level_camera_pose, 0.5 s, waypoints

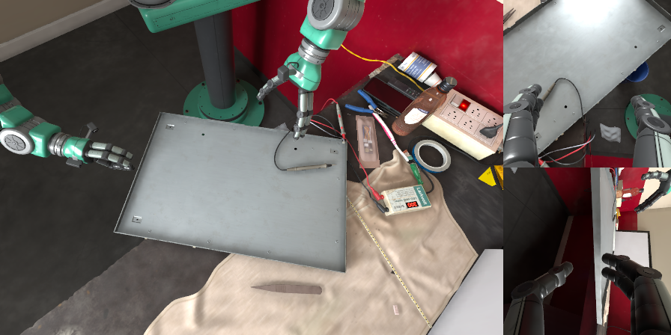R -329 630 283, 93 34 -17, 33 -94 -7, 42, tips 0 -30 145, 12 29 146, -12 29 146. L 84 506 369, -32 89 -32, -61 6 79, 126, tips 0 75 145, 12 -74 147, -12 -74 147. Camera 1395, 2 92 40, 100 -2 0
R418657321593534483533406493042t500500500i500500500m500500500 L521626342468589468439506579126t500500500i500500500m500500500

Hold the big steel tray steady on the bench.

R424657319592534484534406495031t500506499i500496500m500497499 L531626336478592468419501558126t500500499
